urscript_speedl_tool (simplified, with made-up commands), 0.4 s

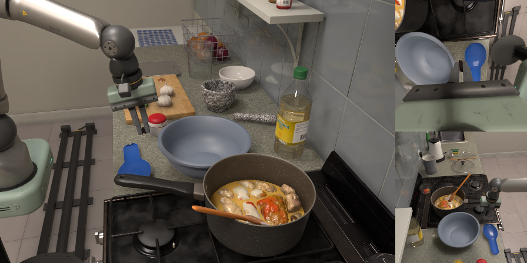R -137 476 786, 18 98 -2, -97 17 -19, 8. Camera 649, 0 53 85, 100 0 0

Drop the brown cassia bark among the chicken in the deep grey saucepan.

speedl(in_tool([0.137, -0.181, -0.043, 0.17, 0.14, -0.01]), a=5)
rq_move(242)
